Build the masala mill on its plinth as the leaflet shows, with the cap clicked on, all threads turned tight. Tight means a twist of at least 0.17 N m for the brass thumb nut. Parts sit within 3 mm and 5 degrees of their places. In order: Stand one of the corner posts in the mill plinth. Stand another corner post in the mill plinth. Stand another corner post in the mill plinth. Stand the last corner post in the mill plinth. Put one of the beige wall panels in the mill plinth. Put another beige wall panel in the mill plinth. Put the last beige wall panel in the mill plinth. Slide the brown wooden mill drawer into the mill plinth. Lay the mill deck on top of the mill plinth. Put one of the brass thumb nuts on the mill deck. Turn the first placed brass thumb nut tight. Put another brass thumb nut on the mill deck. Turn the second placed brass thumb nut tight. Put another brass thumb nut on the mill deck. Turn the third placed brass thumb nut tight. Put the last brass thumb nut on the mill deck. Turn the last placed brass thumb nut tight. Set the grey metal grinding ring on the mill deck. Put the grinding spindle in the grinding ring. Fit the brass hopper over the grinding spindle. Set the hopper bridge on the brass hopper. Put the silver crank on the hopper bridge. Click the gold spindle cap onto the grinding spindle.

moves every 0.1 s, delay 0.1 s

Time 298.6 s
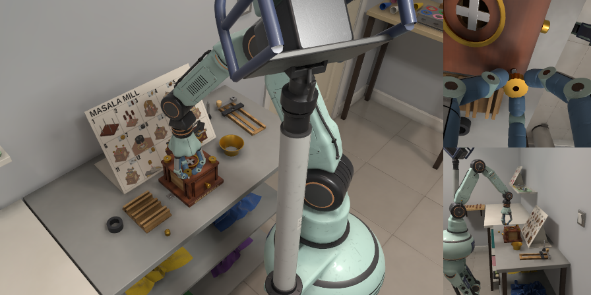C544 R478731465507600493549491413019t500482646i514508646m484509646e528606443

R500509500
R500508500
hold
hold
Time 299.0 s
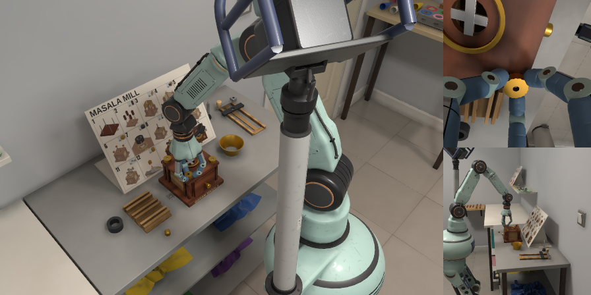C544 R478734465507600493549491413019t500482646i514508646m484509646e527607443

R500502499500510500500
R500502499500522500500
R500501499500534500500
R500501499500544500500
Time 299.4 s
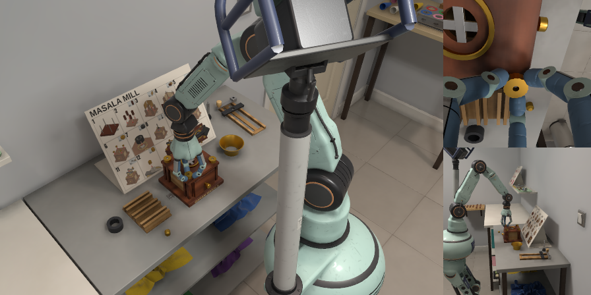C544 R478734465504600492522491403019t500482646i515508646m485509646e528607444

R499502499500552500500
R499502499500556500500
R499501499500557500500i487494494m512491494
R499501499500558500500
